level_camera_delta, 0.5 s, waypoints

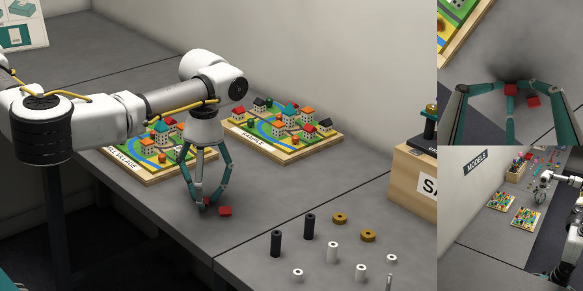R -21 819 1254, 0 100 0, 79 0 -62, 27, tips 0 -19 200, 18 11 200, -17 10 199. Base. Camera 833, 1 48 88, 100 -1 0

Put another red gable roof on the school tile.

R494474519500507500483t500505499i494494498m505497498 B500500500
